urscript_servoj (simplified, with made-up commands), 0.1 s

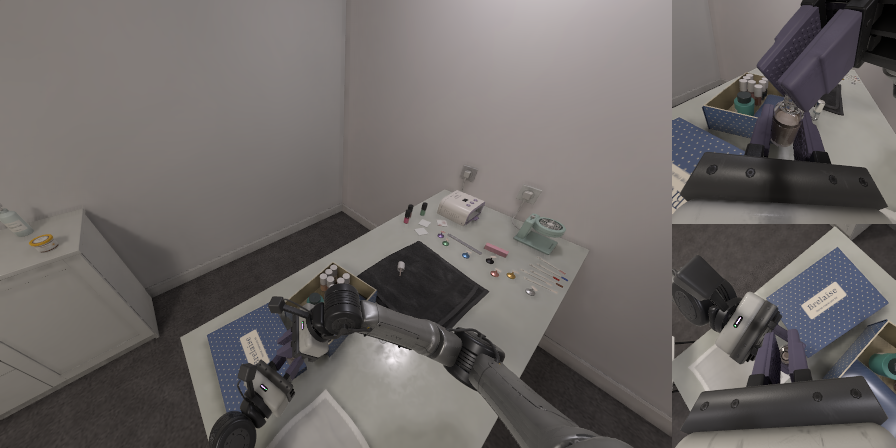R joints 34 35 -36 119 -119 75 -8, 492 -106 235, 33 62 -71, 88 -47 1, 13. L joints 33 18 -61 96 86 -11 131, 491 -113 180, 37 -93 0, -93 -37 -1, 26. Torso joints 425. Base. Camera 230 -51 768, 64 -46 -61, -58 -81 0
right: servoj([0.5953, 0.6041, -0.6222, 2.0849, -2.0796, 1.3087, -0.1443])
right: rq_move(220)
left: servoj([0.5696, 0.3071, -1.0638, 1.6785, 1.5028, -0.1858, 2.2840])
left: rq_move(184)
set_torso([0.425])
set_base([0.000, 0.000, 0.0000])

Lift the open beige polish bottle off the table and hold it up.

right: servoj([0.5974, 0.6043, -0.6220, 2.0843, -2.0775, 1.3113, -0.1438])
right: rq_move(225)
left: servoj([0.5701, 0.3072, -1.0632, 1.6778, 1.5029, -0.1867, 2.2866])
left: rq_move(200)
set_base([0.060, 0.003, -0.0210])
